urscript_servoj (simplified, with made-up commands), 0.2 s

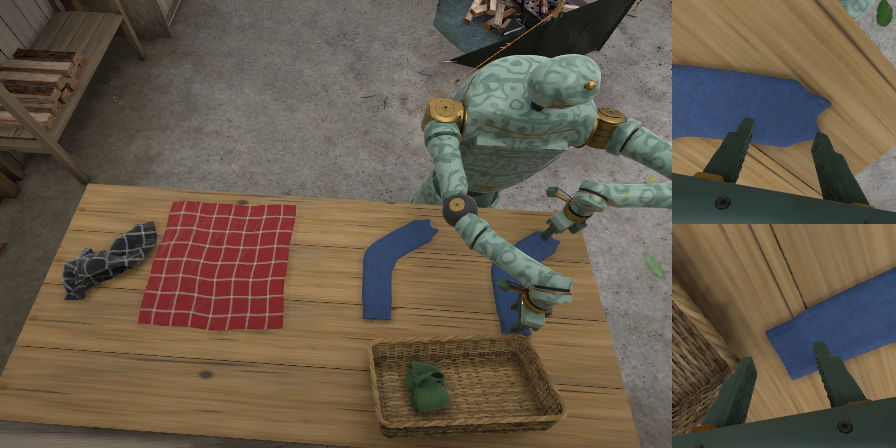R joints 102 -2 -63 45 108 -126 9, 678 -31 865, 7 2 -100, -97 22 -6, 54. L joints 126 40 -103 134 127 -95 150, 397 135 849, 1 0 -100, -48 88 0, 54. Torso joints 158. Base. Camera 982 -516 1900, -48 -2 -88, -6 100 1
right: servoj([1.7746, -0.0316, -1.1029, 0.7898, 1.8914, -2.1918, 0.1546])
right: rq_move(130)
left: servoj([2.1944, 0.6921, -1.8057, 2.3409, 2.2121, -1.6574, 2.6118])
left: rq_move(129)
set_torso([0.158])
set_base([0.000, 0.000, 0.0000])

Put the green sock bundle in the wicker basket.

right: servoj([1.7581, -0.0855, -1.1014, 0.7249, 1.8832, -2.1929, 0.0496])
left: servoj([2.1905, 0.6986, -1.8128, 2.3533, 2.1924, -1.6474, 2.6351])
left: rq_move(136)
set_torso([0.157])
set_base([0.000, 0.000, -0.0002])
